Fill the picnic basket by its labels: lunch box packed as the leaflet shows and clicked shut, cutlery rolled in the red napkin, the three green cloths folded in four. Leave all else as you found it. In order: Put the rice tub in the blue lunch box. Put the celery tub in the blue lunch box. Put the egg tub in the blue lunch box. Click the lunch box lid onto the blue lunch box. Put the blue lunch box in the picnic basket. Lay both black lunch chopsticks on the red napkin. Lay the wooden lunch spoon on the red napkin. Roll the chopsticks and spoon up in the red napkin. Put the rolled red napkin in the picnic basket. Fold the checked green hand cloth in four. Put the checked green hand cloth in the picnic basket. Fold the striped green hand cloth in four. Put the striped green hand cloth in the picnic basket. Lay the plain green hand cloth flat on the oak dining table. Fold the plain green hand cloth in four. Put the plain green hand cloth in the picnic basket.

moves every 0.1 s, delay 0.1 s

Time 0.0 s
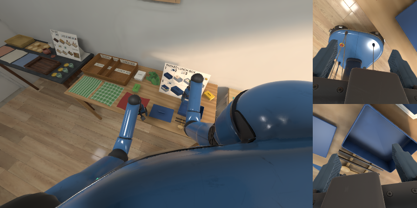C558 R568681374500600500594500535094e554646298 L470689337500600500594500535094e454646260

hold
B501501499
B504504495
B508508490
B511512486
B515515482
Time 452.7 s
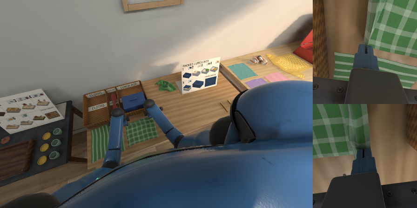C558 R489707343498600506468494594002e539651277 L440708327498600505532506406002e446651244

R506493478502501500500 L505494480502500501500
R506499478502501501500 L505499480503501501500
R507503478502500501500 L506503479
R507507478502500500500 L506506480502500501500
R507511479502501500500 L505509481502500501500
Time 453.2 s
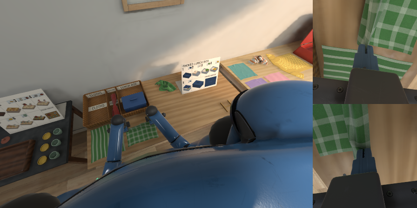C558 R493705330497599510469489594002e550653263 L443706315497599510531511406002e447653228

R507514480502500501500 L505512481502501501500
R506516480502500501500 L505515481502501501500
R506517481 L504516483502500501500
R505517482502500500500 L504515484502500500500
R505517484502501501500 L504515485502500500500
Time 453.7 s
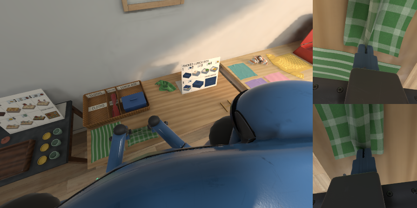C558 R497713319496599514469486594002e558652256 L446713305496599514530515406002e447652216

R505516486 L503515486
R504514488501500500500 L502513488501500501500
R503513489501500500500 L502511491
R502507494 L501506495
L500502498
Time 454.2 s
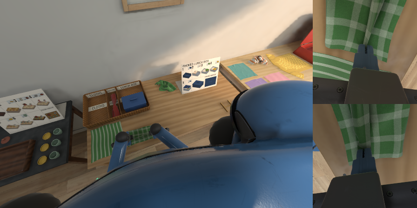C558 R498720312495599516470483594002e563651253 L448720299495599516530517406002e447651210

hold
hold
R496489515 L496490514
R492478530499500499500 L492479527499500500500
R490476536498500499500 L491477532497500499500
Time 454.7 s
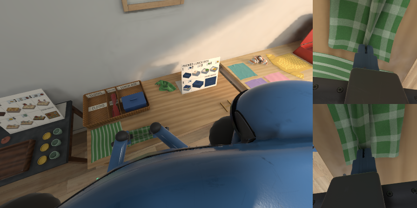C558 R497717316495599516470483594002e562651254 L447717303495599516530517406002e447651212

R490478536497500499500 L491480532497500499500
R491482534497500498500 L491484530497500500500
R491487531496500498500 L492488527496500499500
R492492528496500498500 L493492525496500499500
R493496526497500498500 L493496523496500499500
